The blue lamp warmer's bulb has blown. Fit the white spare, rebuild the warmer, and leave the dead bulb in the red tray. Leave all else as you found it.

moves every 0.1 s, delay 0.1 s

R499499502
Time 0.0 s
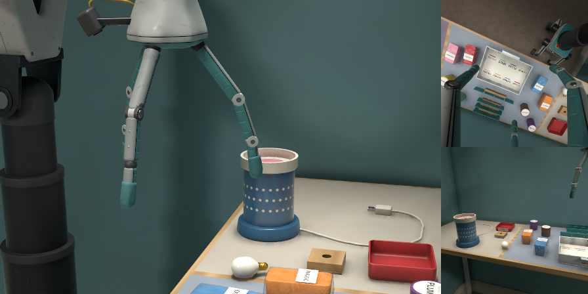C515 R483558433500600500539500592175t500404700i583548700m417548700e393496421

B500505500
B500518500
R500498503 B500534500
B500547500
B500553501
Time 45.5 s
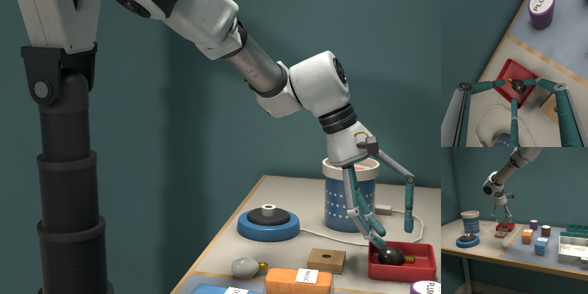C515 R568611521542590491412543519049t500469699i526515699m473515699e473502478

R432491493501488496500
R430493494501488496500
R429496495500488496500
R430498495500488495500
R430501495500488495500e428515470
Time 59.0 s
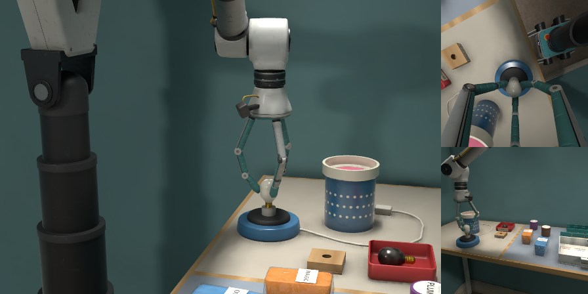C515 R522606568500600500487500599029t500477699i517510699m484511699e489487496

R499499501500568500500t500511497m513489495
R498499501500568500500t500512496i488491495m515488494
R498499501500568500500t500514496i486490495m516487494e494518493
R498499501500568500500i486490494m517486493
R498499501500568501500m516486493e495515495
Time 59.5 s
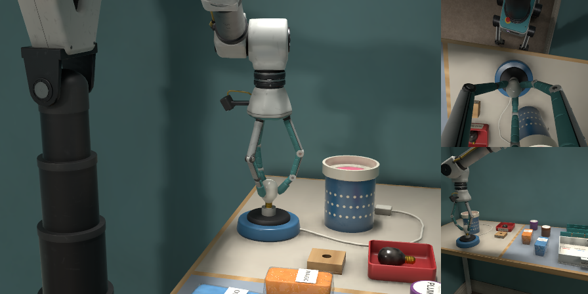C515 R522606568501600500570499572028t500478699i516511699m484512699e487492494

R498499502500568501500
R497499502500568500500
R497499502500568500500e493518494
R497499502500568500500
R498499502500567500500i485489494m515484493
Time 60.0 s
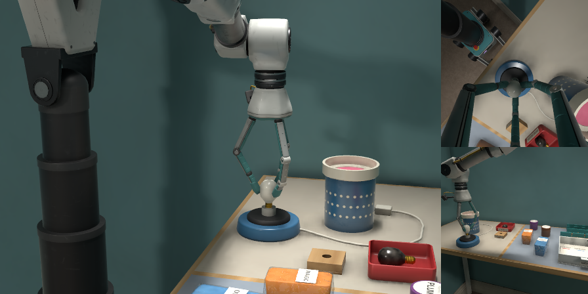C515 R522607568500600500598500480028t500479699i517511699m484512699e484499492

R498499503500567500500e492520496
R498499503500568500500
R498499503500564500500
R498499503500546500500e494514498
hold
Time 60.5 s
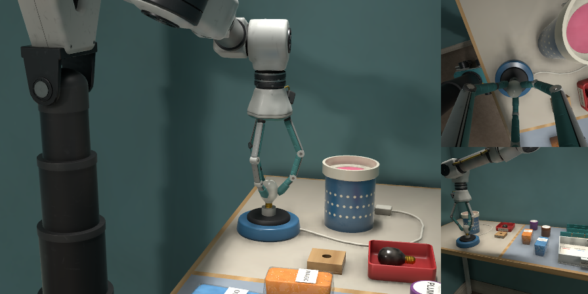C515 R522607568500600500537500407028t500479699i517511699m484512699e481508490

R498498503500508500500
hold
hold
Rt500510497i488492496m511488496
R498498503500495500500t500503499i496497499m504496499
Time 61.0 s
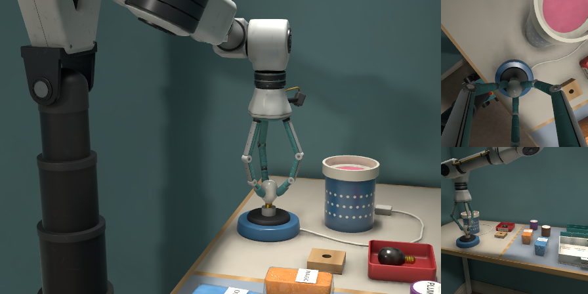C515 R522607568500600500516500401028t500478699i517511699m485512699e481509490

R499498503500476500500t500499500i501500500m499500500
R499499503500455500500t500499500i501500500m499501500e505486500
R499499503500439500500t500498500i501500500m498501500
R499499503500433500500t500497500i502500500m498501500e508478502
R500499502500431500500t500495500i504502500m495503500
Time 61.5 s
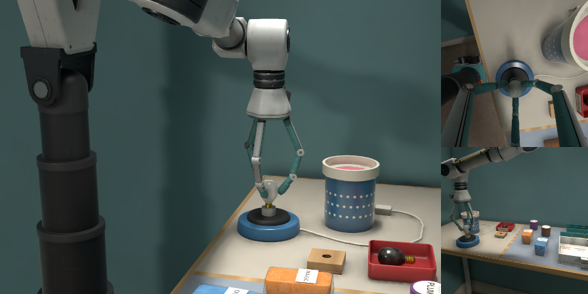C515 R521607568500600500562500422034t500476699i520513699m482513700e482506491

R500499501500431500500t500497500i505501499m494502499
R500499501500431501500i504501500m495501500e506480503
R500499501500432501500t500499500i502500500m498499500
R500499501500432500500e507480506
R499499501500432500500
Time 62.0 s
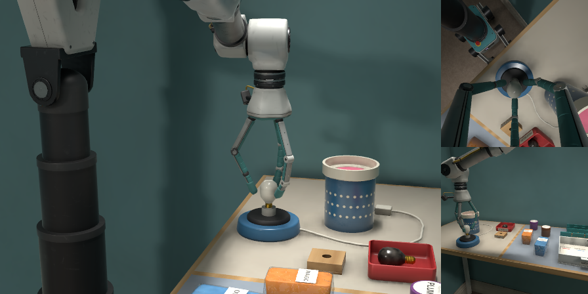C515 R522607568500600500599500511044t500472699i525514699m475515699e485498493

R499499501500431500500
R499499501500431500500e506482507
R500499501500431500500
R500499501500432500500
R500499501500432500500
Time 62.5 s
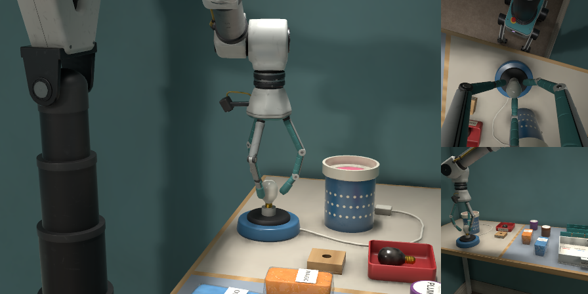C515 R522607568500600500543500590044t500471699i525514699m476515699e488490495

R499499501500431500500e505484508
R499499501500431500500
R500499502500431500500
R500499501500432500500e504485508
R500499501500432500500
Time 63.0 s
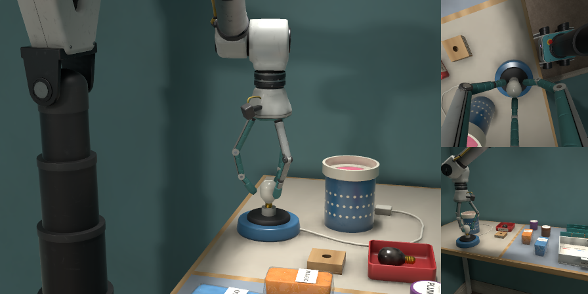C515 R522607568500600500447499585044t500471699i525514699m476515699e490483498

R500499501500431499500
R499499501500431499500e503486508
R499499501500431499500e502490505
R499499501499432500500e500499499
R499499502499432500500
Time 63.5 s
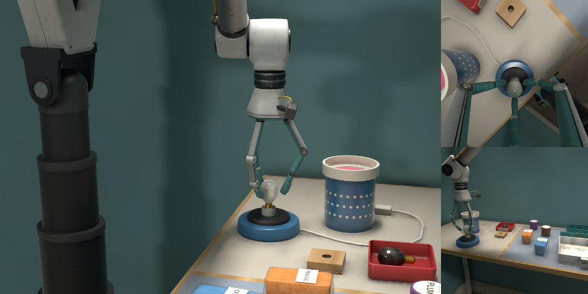C515 R522606568500600500401500490044t500471699i525514699m476515699e492478502

R499500501500432500500
R500499501500431500500
R500499501500435500500
R500499501500454500500
R500499501500475500500
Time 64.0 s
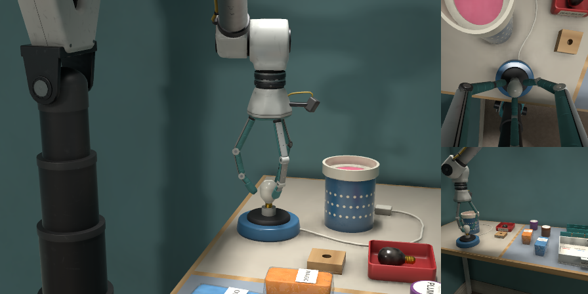C515 R522607568500600500445500417044t500471699i525514699m476515699e492477503

hold
hold
hold
Rt500502500i498499500m502498500
R499499501500501500500t500504500i496498500m504497500
Rt500504500i496498500
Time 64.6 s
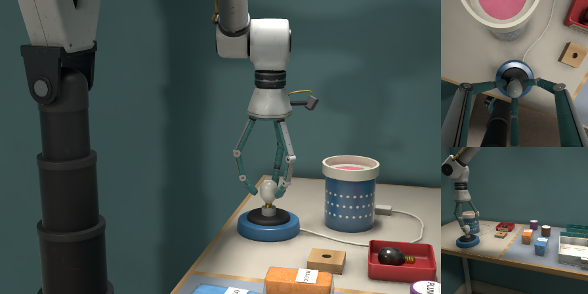C515 R522607568500600500456500410042t500473699i524514699m477514699e492476504

Rt500504500i496498500m504498500
R500499502500501500500t500504500i496498500m504498500
R500499502500505500500t500504500i496498500m504498500
R500499502500523500500t500504500i501500500m504498500
R499499501500544500500t500501500i498499499m502498499e498505495
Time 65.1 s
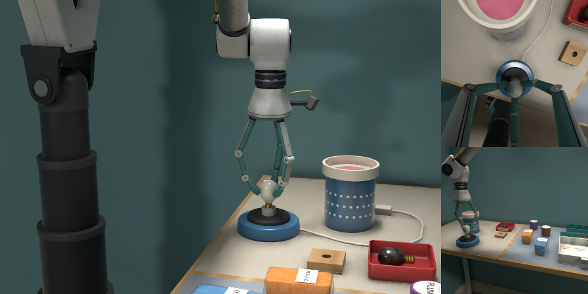C515 R522607568500600500453500412031t500479699i519512700m481511700e492476504

R499500501500560500500t500505498i491495497m508494497
R499500500499567500500t500509497i483491495m513490495
R500499501499568500500i486493496m512492496
R499499501500569500500i487494496
R499499501500568500500e496514491
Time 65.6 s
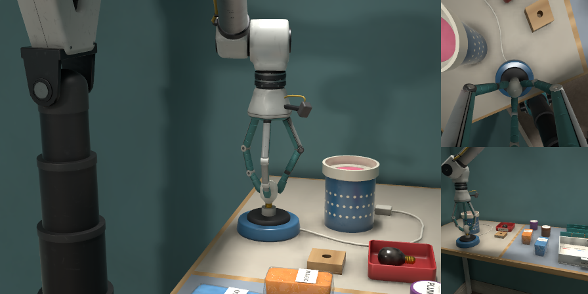C515 R522607568500600500402500480028t500480699i519510699m483510699e491480501

R499499501500569500500i486494496m513492496
R499499501499568500500t500510497m513492495
R499499502500569500500e496514493
R499499502500569500500i485494495m514492495
R499499501500569500500
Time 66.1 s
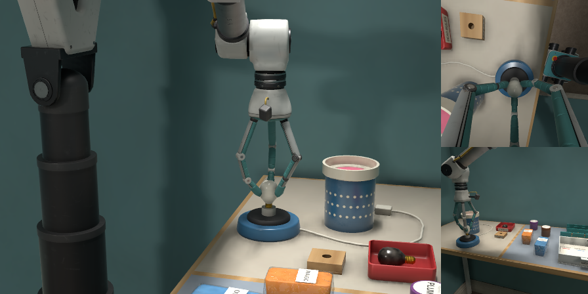C515 R522607568500600500431500572028t500480699i518510699m483510699e489486497

R499499502500568500500t500511497i485493495m514491495e495516493
R499499502500568500500i484493495m515491495
R499499502500568500500t500512496i483492494m517490494
R499499502500569500500t500513496e494517493
R499499502500569500500
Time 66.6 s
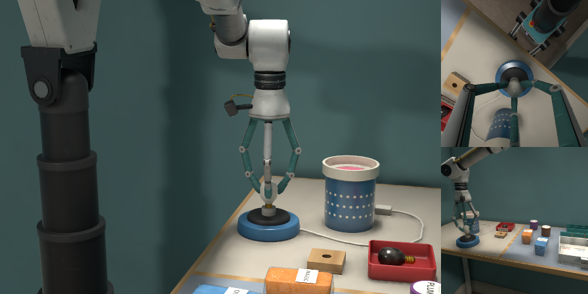C515 R522607568500600500524500597028t500479699i518510699m482510699e487493494

R499499502500569500500
R499499502500568500500e493518494
R499499502500568500500
R500499502500568500500
R500499502500569500500e492519495
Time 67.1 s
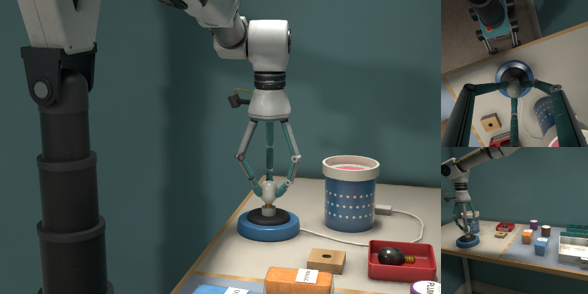C515 R522607568500600500595500532028t500480699i517511699m482510699e484500492

R500499502500569500500
R500499502500569500500
R500499502500569500500e491521497
R500499502500569500500
R500499502500568500500
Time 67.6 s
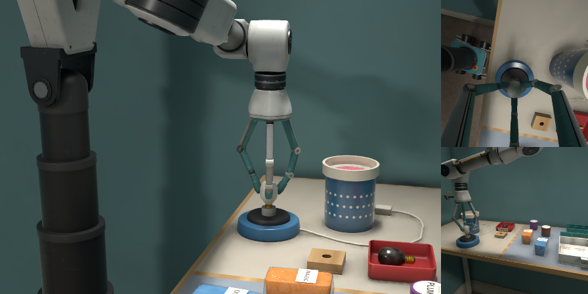C515 R522607568500600500577500436028t500480699i518511699m482510699e481509490

R500499502500565500500e490520498
R499499501500546499500m518491493
R500499501499525499500
hold
hold
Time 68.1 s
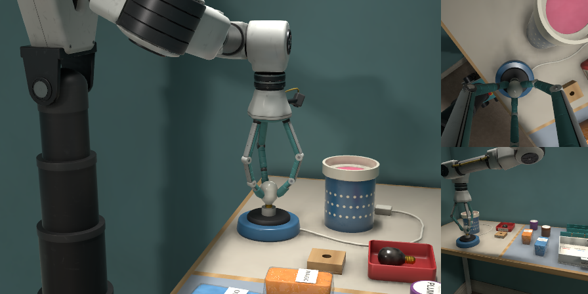C515 R522607568500600500517500402028t500480698i518511699m483510699e478517490

R500499501500500500500
Rt500509498i487493496m514493496
Rt500503499i496498499m505497499
R500499501500496500500t500499500i501500500m499500500
R500499501500477500500t500499500i501501500m499501500
R499499501500456500500t500498500i502501500m499501500e506485499
R499499502500440500500t500498500i502501500m499501500
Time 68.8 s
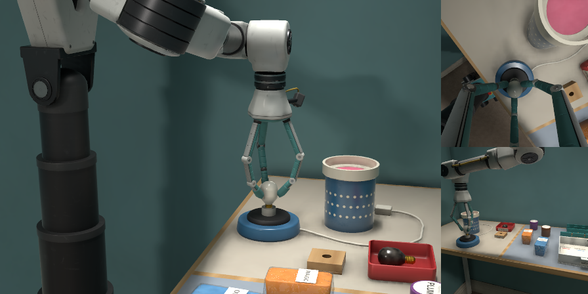C515 R522607568500600500524500403032t500478699i519512699m480511700e478516490

R499499502500434500500t500495500i504502500m496503500
R499499501500432500500i504502500e509478501
R499499501500432500500
R500499501500432500500t500499501
R499499502500432500500t500499501e508478503
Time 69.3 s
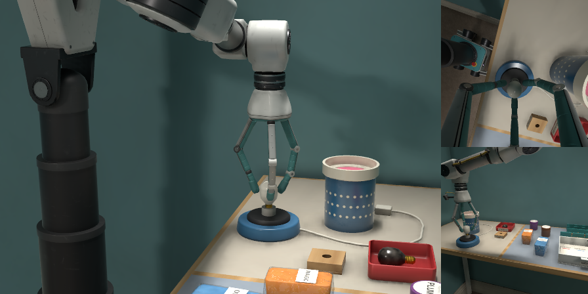C515 R522607568500600500592500461042t500473699i524514699m476514700e482507491

R499499501500432500500
R500499501500432500500
R499499501500432500500
R500499501499432500500e507482506
R499499501499432500500
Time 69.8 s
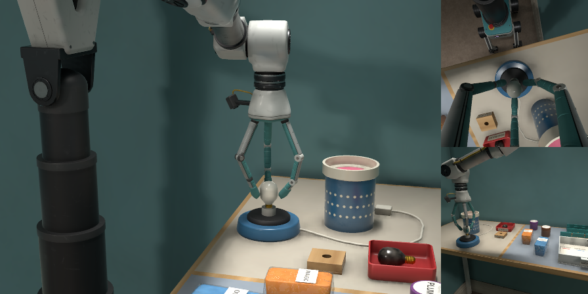C515 R522607568500600500582500557043t500472700i524514699m476514700e485499492

R500499502499432500500e507481507
R499499501500432500500
R500499501500431500500e506482507
R499499501500431500500
R499499501500432500500
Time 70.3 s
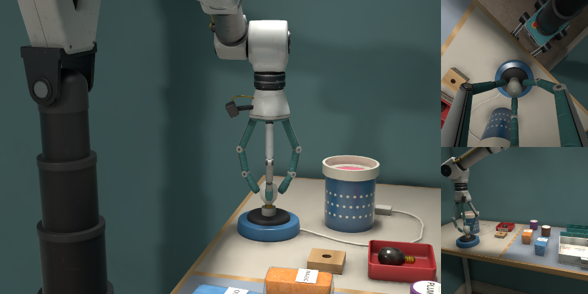C515 R522607568500600500496500600043t500472700i524514699m476514700e487492495

R500499501500432500500e506483509
R499499501500432500500
R500499502500432500500
R499499502500432500500
R499499501500432500500e504486508
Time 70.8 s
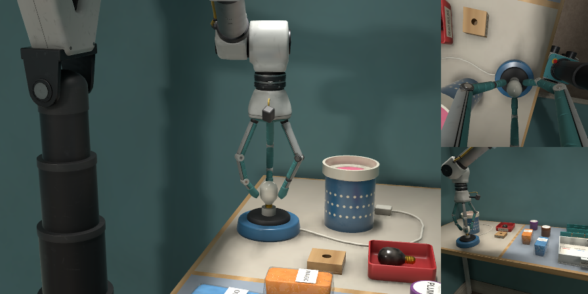C515 R522607568500600501409500542043t500472700i524514699m476514700e490484499

R499499501500432500500
R500499501500432499500
R500499501500432499500e503487508
R499499501500432500500
R499499501500435500500
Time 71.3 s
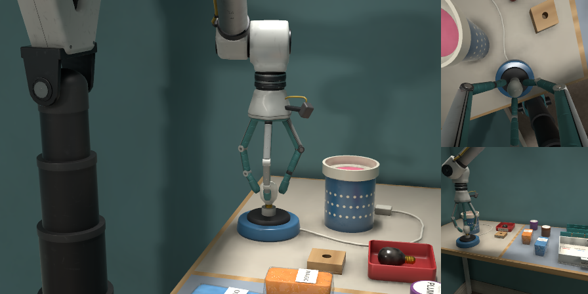C515 R522607568500600500411500455043t500472700i524514699m476514700e491479502

R499499501499454500500
hold
R500499501500492500500
hold
hold
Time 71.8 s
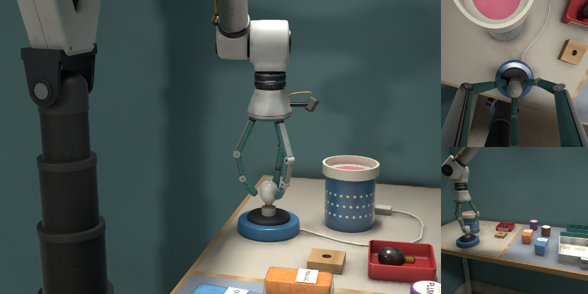C515 R522607568500600500453500412043t500472700i524514699m476514700e492476504

hold
R499499502t500504500i498498500m503498500
Rt500506500i496497500m505497500
Rt500506500
R499499501500501500500t500506500i496498500m505497500
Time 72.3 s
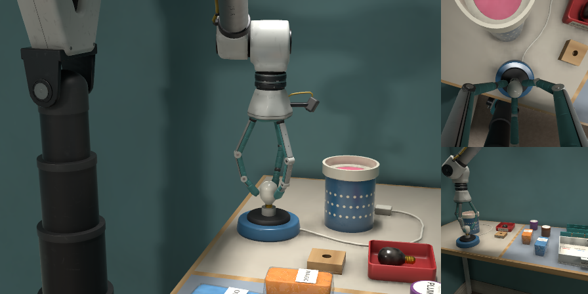C515 R522607568500600500453500412034t500478700i521512699m480512700e492476504

Rt500506500i496498500m505497500
R499499501500505500500t500501499i496498500m501499499
R499500501499523500500t500506498i494497498m507496497e500503499
R499500501499544500500t500511496i488493496m513492495
R500500501500560500500
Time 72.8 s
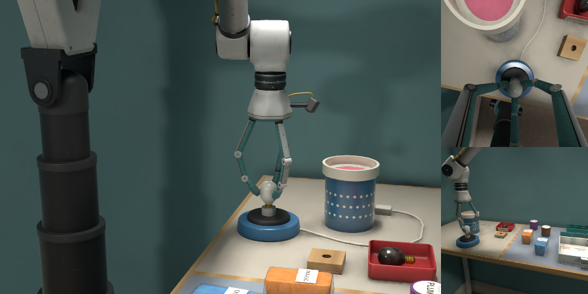C515 R522607568499600500441500419030t500479700i520511700m482511699e492476503

R500499501500566500500i488494496e497511490
R499499500500568500500i487494496
R499499501499568500500
R499499501499568500500t500512496i486493495m513491495e496514491
R499499501500568500500t500511497i487494496m512492496
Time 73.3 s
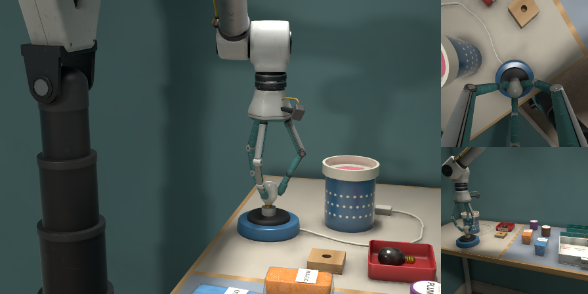C515 R522607568500600500400500503029t500480699i519510699m482511699e491481500

R499499501500568500500t500510497i488494496m511492496
R499499502500568500500t500511497i487494496m512492496e496513493
R499499502500568500500t500510497i488494496
R499499502500568500500t500511497i487494496
R498499502500568500500t500513496i485493495m514491495
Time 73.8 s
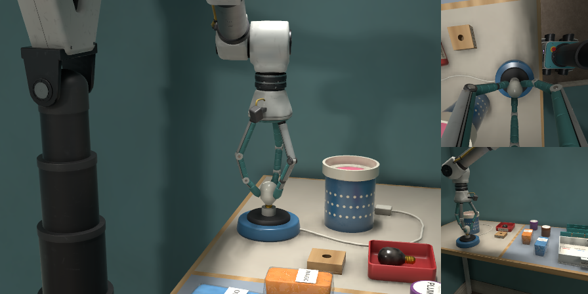C515 R522608568500600500448500586029t500480699i519511699m482510699e489487497

R499499502500568500500t500514496i484492494m516490494e495517494
R499499502500568500500t500515496i483491494m517490494
R499499502500569500500i484491494
R499499502500569500500e494517494
R499499502500568500500
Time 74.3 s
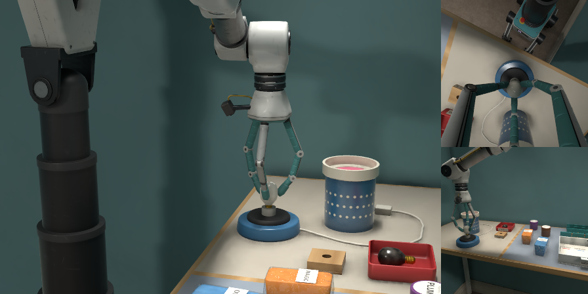C515 R522608568500600500544500590028t500480699i518511699m482510699e486495493

R500499503500568500500
R500499503500568500500e493519495
R500499502500568500500
R500499502500568500500
R500499502500568500500e492519496
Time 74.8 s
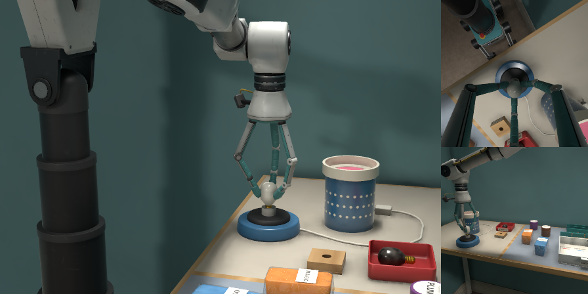C515 R522608568500600500599500511028t500480699i518511699m482510699e484502492

R500499502500568500500
R500499502500568500500
R500499502500568500500e490521497
R500499502500568500500
R500499501499565500500t500514496i484489494
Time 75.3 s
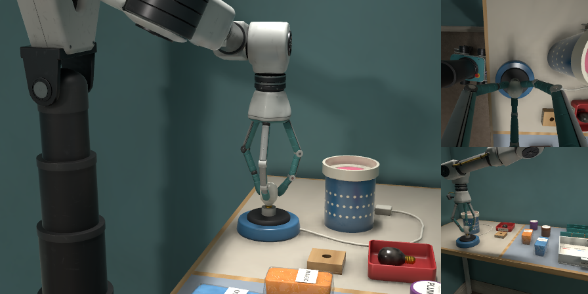C515 R522608568499600500563501422028t500481699i518511699m482510699e480512490

R500499501499546499500e493515499
R500499501499525499500
Rt500509497i489493496m512493496
hold
hold
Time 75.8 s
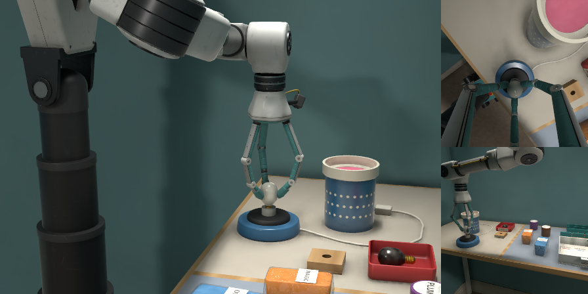C515 R522608568500600500517500401029t500480699i518511699m482511699e478517491

R500499501500499500500t500508498i492494497m509494497
R500499501500495500500t500503499i497498499m503498499
R500499501500477500500t500499500i501500500m499500500
R500499501500456500500t500499500i501501500m499501500e506484498
R499499501500440500500t500498500i502501500m499502500
R499499501500434500500t500498500i502501500m499502500e509477500
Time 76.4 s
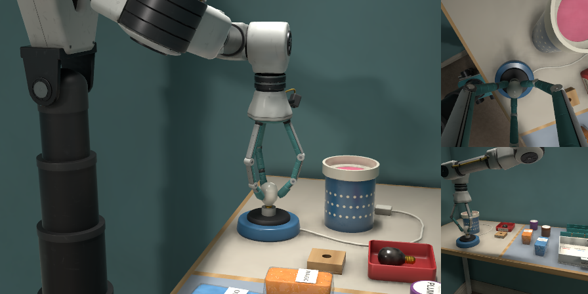C515 R522608568500600500538500407032t500478699i519511699m480511699e478515490

R499499501500433500500t500494500i505502500m496503500
R499499501500432500500i504502500e509477502
R499499502500432500500
R500499502500432500500
R499499501500432500500e508479504
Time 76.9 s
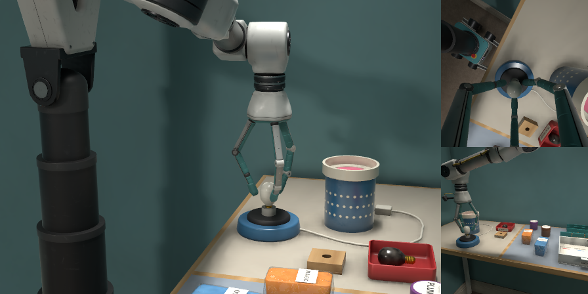C515 R522608568500600500600500490044t500472699i524514699m475514700e483504491

R499499501500432500500
R500499501500432500500
R500499502500432500500
R500499501499432500500e507480506
R499499501499432500500
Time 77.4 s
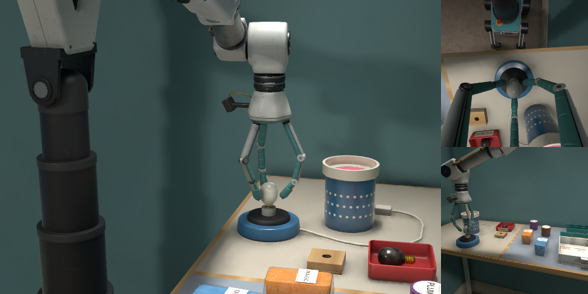C515 R522608568500600500569499572044t500472699i525514699m475514700e485498493

R499499501499432500500
R499499501500431500500
R500499501500432500500e506482508
R499500501500432500500
R500499501500432500500
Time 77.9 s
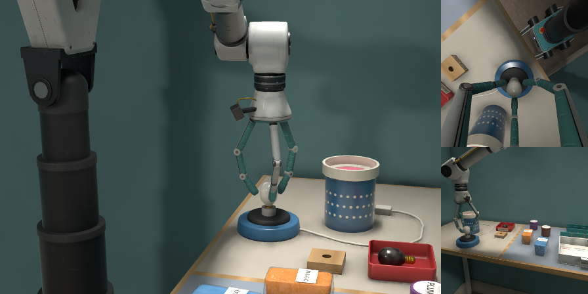C515 R522608568500600500476500597044t500472699i525514699m475514700e488490495

R499499502500432500500
R500498501500432500500e505483509
R499499501500432500500
R500499501500432500500
R499500501499432500500
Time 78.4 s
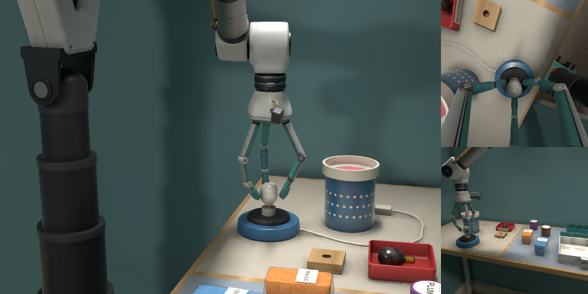C515 R522608568500600501405500533044t500472699i525514699m475514700e490483499

R500499501500432499500
R499499501500431499500e503485508
R499499501500431500500
R499499501500435500500
R499499502500454500500
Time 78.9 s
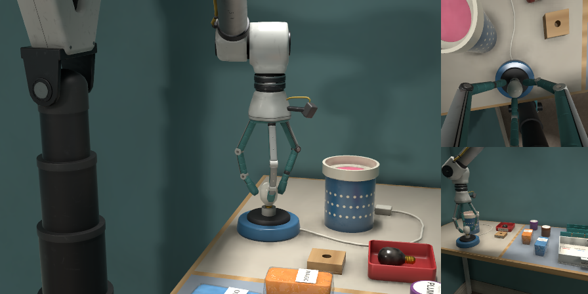C515 R522608568500600500422500437044t500472699i525514699m475514700e492478503

hold
hold
hold
hold
Rt500502500i498499500m502499500
Rt500505500i496498500m504497500
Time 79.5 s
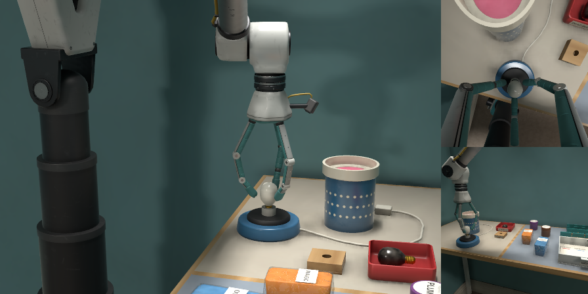C515 R522608568500600500453500412044t500472699i524514699m475514700e492476504

Rm504497500
Rt500504500i496498500m504498500
R500499501500501500500t500504500i497498500m504498500
R500499501500505500500t500504500i496498500m504498500
R499499501500523500500t500499500i501500500m501500500
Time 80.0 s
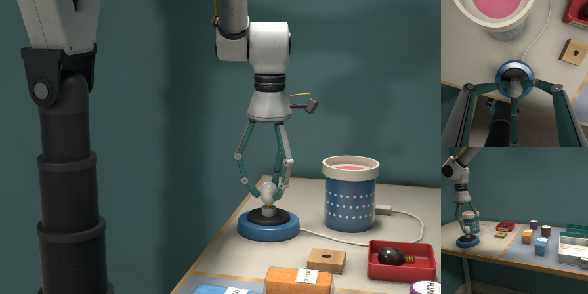C515 R522608568500600500452500412032t500478699i520512699m481511700e492476504

R499499501499544500500t500504498i494496498m507496497e496518486
R499500501499560500500t500510497i487493496m513492495
R500500501500566500500t500514496i482490494m517490494
R500499501500568500500i482492494
R500499501500568500500
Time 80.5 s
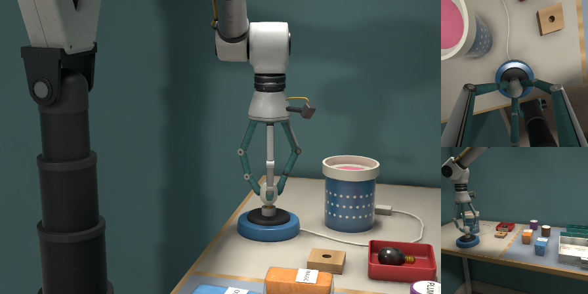C515 R522608568500600500407500463028t500480699i519510699m483511699e491482500

R499499501500568500500m515490494
R499499501500568500500
R499499501500568500500e494517491
R499499501500568500500
R499499501500568500500
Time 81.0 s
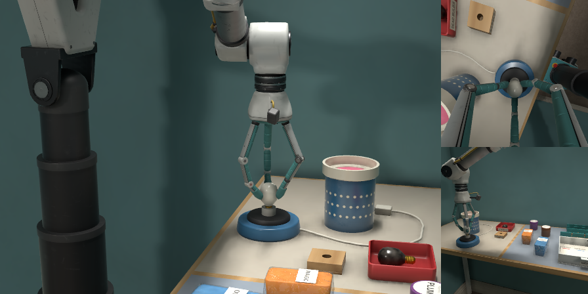C515 R522608568500600500419500559028t500480699i519510699m483510699e488490496

R499499502500568500500e494516493
R499499502500568500500
R499499502500568500500
R499499502500568500500e493518494
R499499502500568500500
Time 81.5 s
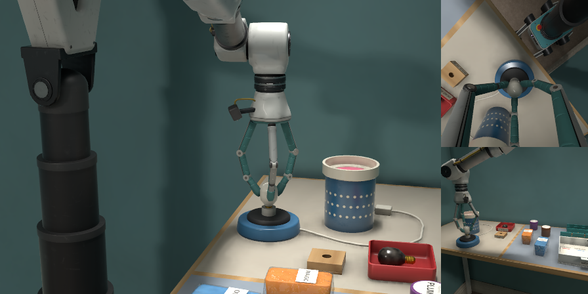C515 R522608568500600500506500600028t500480699i519510699m483510699e486497493

R499499502500568500500
R499499502500568500500e492519495
R499499502500568500500
R499499502500568500500
R499499502500568500500e491520496
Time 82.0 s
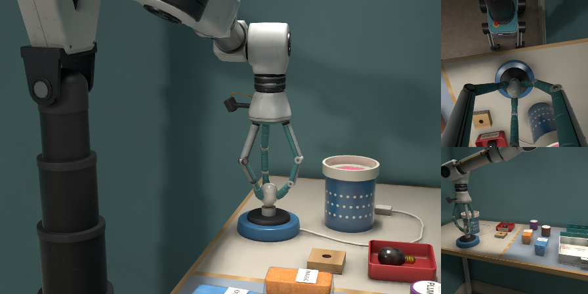C515 R522608568500600500587500549028t500480699i518510699m483510699e483505491

R500499502500568500500
R500499503500568500500
R500499503500565499500i481496494m512486495e490521498
R500499503500547499500i480498494m511484495
Ri481503495m509479494
